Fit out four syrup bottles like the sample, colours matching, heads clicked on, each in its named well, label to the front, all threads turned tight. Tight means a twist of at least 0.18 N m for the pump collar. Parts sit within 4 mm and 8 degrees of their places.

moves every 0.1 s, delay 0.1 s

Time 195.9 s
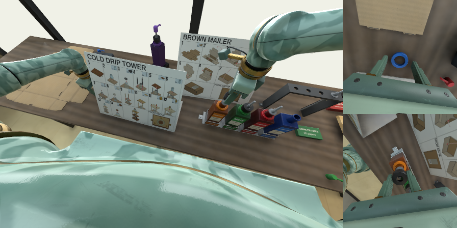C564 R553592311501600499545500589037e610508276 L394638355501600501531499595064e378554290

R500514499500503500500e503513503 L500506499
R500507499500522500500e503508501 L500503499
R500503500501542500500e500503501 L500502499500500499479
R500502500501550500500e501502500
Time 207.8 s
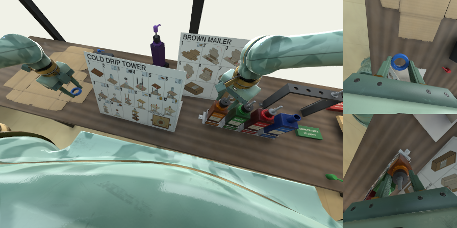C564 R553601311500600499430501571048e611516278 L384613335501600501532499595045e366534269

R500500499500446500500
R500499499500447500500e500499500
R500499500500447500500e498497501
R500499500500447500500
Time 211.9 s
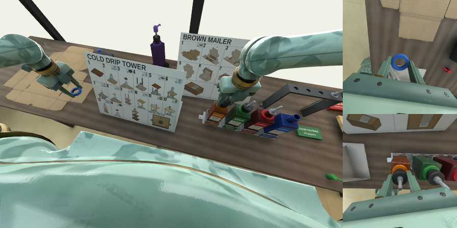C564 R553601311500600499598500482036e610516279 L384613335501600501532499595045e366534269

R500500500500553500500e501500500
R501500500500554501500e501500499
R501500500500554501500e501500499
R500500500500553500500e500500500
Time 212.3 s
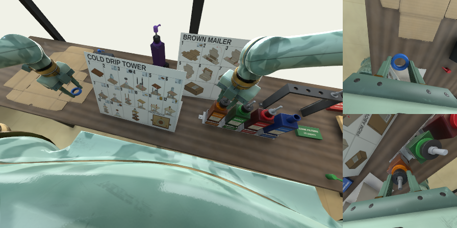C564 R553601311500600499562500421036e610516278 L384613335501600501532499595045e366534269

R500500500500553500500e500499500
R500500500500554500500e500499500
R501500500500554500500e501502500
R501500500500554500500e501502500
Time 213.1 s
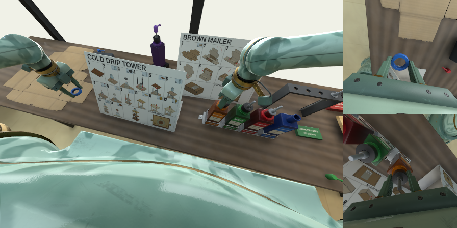C564 R553601311500600500417500444036e611516278 L384613335501600501532499595045e366534269

R500500499500554500500e500501501
R500500499500554500500e500500500
R501500499500554500500e501500500
R501500499500554500500e500501500
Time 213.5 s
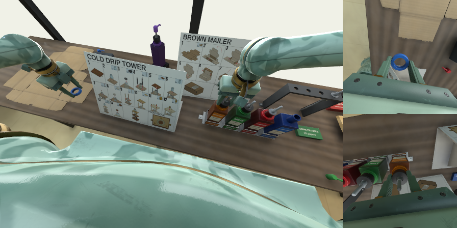C564 R553601311500600500403500524036e610516278 L384613335501600501532499595045e366534269

R500500499500554500500e500500501
R500500499500554500500e500501500
R500500499500550500500e500501500
R500500499500531500500
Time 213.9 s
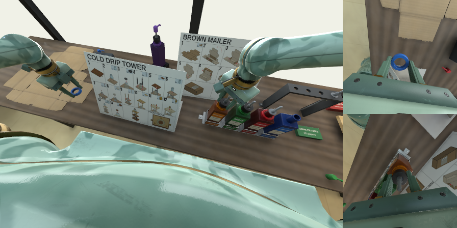C564 R553601311500600500451500587036e610516278 L384613335501600501532499595045e366534269

hold
hold
R501500500500500500500
R501500500500500500512
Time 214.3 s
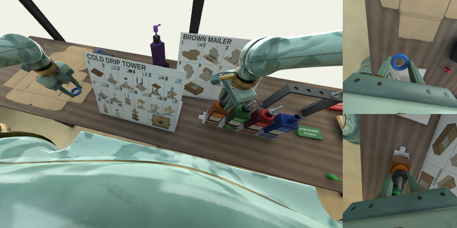C564 R553601311500600500477501597036e610516278 L384613335501600501532499595045e366534269

hold
R500500499
hold
R500499500500496500500
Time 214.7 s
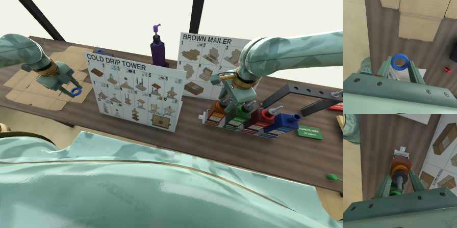C564 R553601310500600499477501597048e610516278 L384613335501600501532499595045e366534269

R500499500500478500500
R500500500500458500500
R500500500500449500500e501503500
R500499499500448500500
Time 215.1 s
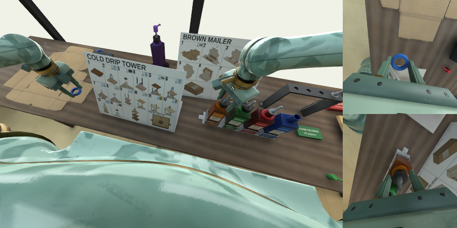C564 R553601311500600499446501584048e611517278 L384613335501600501532499595045e366534269

R500499499500448500500e501498499
R500500499500448500500
R500500500500448500500e500499500
R500500500500447500500
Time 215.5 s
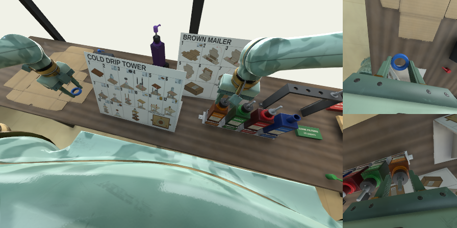C564 R553602311500600500400500510048e611517278 L384613335501600501532499595045e366534269

R500499500500447500500e500499500
R500499499500448500500
R500499500500448500500e500499500
R500500500500448500500
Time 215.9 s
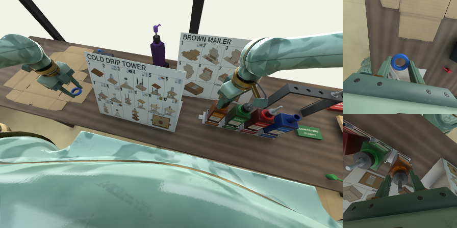C564 R553601311500600500418500443048e611517278 L384613335501600501532499595045e366534269

R500500500500447500500e500498500
R500500499500448500500
R500499499501448500500e498499501
R500500500501448500500
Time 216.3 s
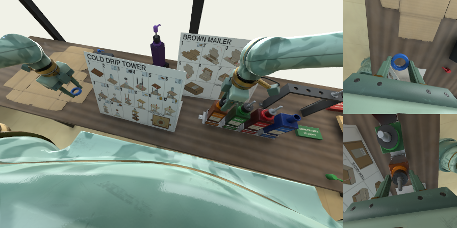C564 R553601311500600499484499401048e611517278 L384613335501600501532499595045e366534269

R500499500500448500500e500499500
R501499499500448500500e499498500
R500500499501447500500e499497500
R500500500501447500500
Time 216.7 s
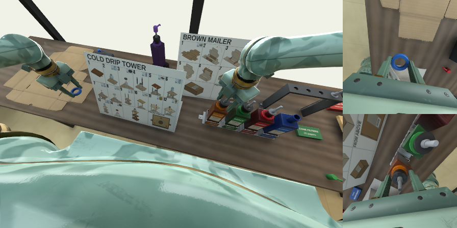C564 R553601311500600499560500420048e611517278 L384613335501600501532499595045e366534269

R500499500500448500500e499501501
R500500500500452500500
R500500500500470500500
R500499499500490500500
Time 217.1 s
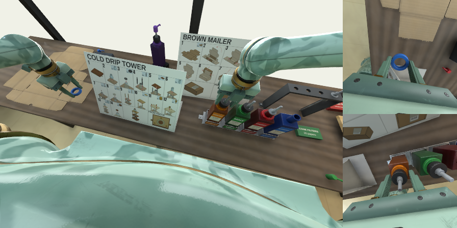C564 R553601311500600499599500486048e611517278 L384613335501600501532499595045e366534269

hold
hold
R501500500500500500485
hold
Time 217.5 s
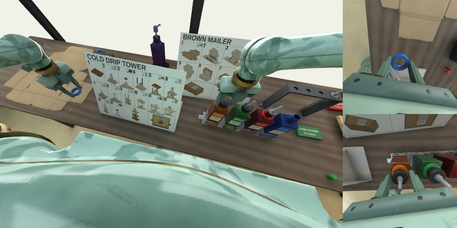C564 R553601311500600499600500495048e611518278 L384613335501600501532499595045e366534269

hold
hold
R500500499500504500500
R500500499500522500495
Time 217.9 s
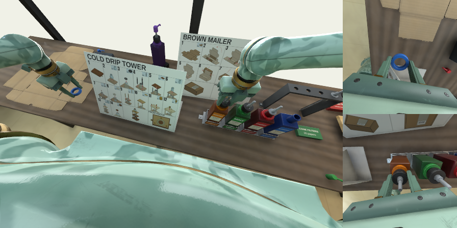C564 R553601311500600499600500495037e611518278 L384613335501600501532499595045e366534269

R500500499500541500500e497493501
R500500500500549500500e499498501
R500500500501551500500e500500500
R500500500501551500500e501500500
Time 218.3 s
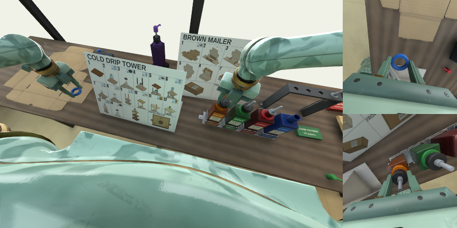C564 R553601311500600499584500446037e610516278 L384613335501600501532499595045e366534269

R500500500500551500500e500501500
R500500500500551500500e500503500
R500501500501551500500e501501500
R500501500501551500500e500501500
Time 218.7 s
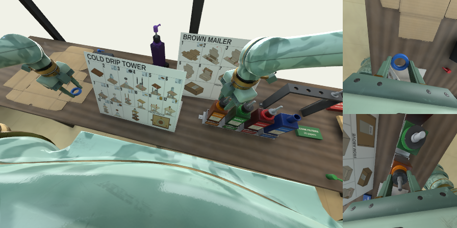C564 R553601311500600500521499402037e610516279 L384613335501600501532499595045e366534269

R500501500501551500500e502501499
R500501500501551501500e500501500
R500501500501551500500e502501499
R501501500500551500500e501502500
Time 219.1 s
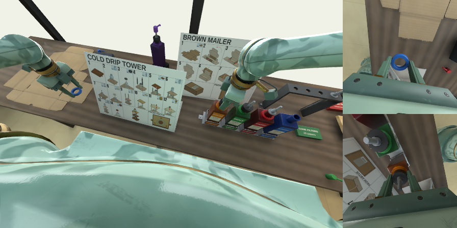C564 R553602311500600500438500422037e610517279 L384613335501600501532499595045e366534269

R501501500500550500500e500500500
R501500500500551500500e500501500
R501500500500551500500e500500500
R501500500500551500500e500500500
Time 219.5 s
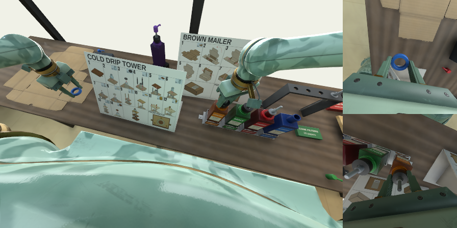C564 R553602311501600499402500478037e611517279 L384613335501600501532499595045e366534269

R501500500501551500500e500501500
R501500500501551500500e500502500
R501500499500550500500e500501500
R501500499500539500500
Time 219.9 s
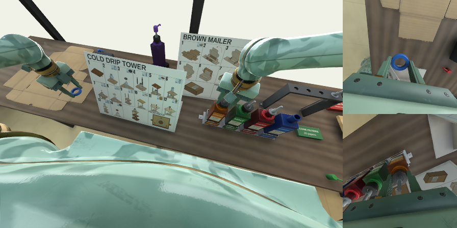C564 R553602311501600500415501552038e611517278 L384613335501600501532499595045e366534269

R501500499500526500500e498500501
R500500499500515500500
R500500499500508500500
hold
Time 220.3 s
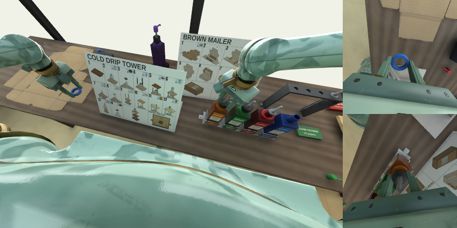C564 R553602311500600500445501583037e610517279 L384613335501600501532499595045e366534269

hold
R501500499500502500511
hold
hold
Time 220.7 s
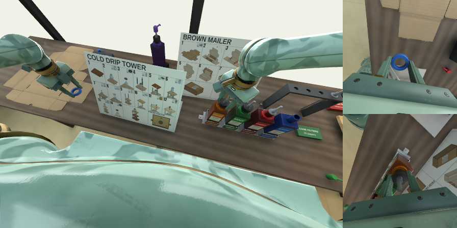C564 R553602311501600500446501584045e610517279 L384613335501600501532499595045e366534269

hold
R500497500
R501483500500499500500
R502466499500497500500e504483490
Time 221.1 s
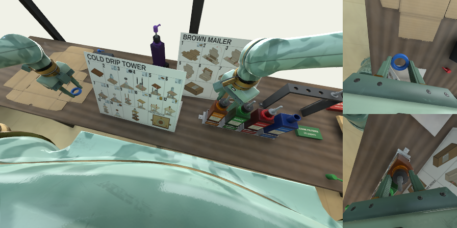C564 R553602311501600500447501585048e610516278 L384613335501600501532499595045e366534269

R507457497500496500500e507479484
R513455496500495500500e510478479
R522460494499494500500e515483474
R531468491499495500500e520491469
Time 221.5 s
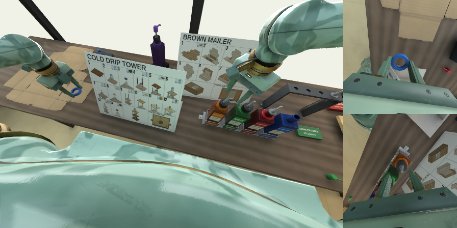C564 R556584310500600500443500582048e614507271 L384613335501600501532499595045e366534269

R539480488500495500500e525500464
R546491486500494500508e526509462
R549498485499494499500e523508461
R550500486499495499500
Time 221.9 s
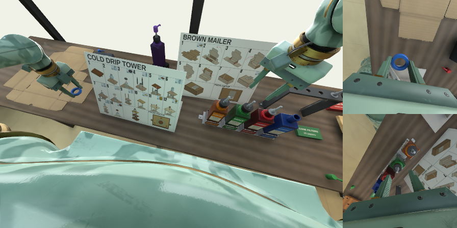C564 R573575305500600500436500577056e624507256 L384613335501600501532499595045e366534269

R549501486500495500500
R549503486500494500500
R550504486500494499500
R550505485499495499500e511524467
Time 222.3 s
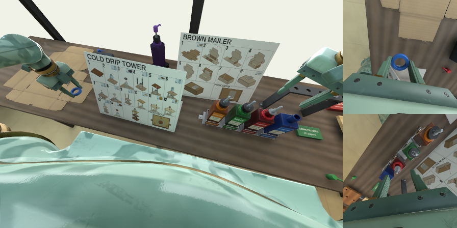C564 R597575299499600500429499570056e634515234 L384613335501600501532499595045e366534269

R549506485499495499500e508524470
R549508486500495499500e505522473
R550511486500494499500
R549513486500494499500
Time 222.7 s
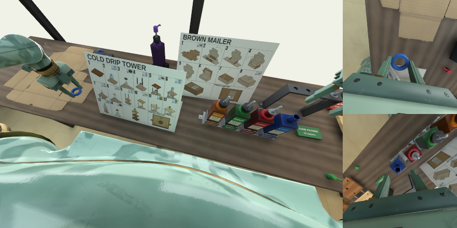C564 R615578294499600500424499565056e637523224 L384613335501600501532499595045e366534269

R546518487500495499500
R541523487499496499500
R530526490499497499500
R518525495
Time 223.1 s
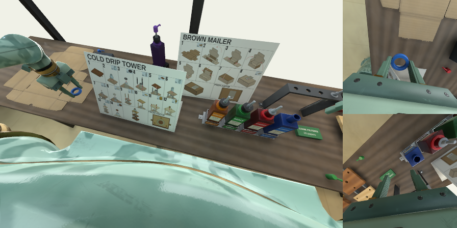C564 R635585289499600500419499558056e637530216 L384613335501600501532499595045e366534269

R508516498
hold
hold
hold
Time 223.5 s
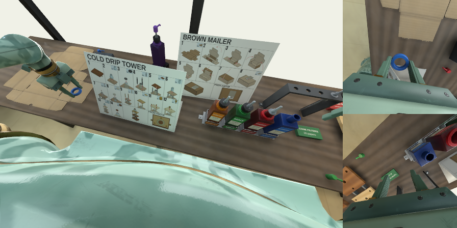C564 R639592287499600499418500557056e637532215 L384613335501600501532499595045e366534269

hold
B499498501
B498495503
R501500499 B497492505
B496488508
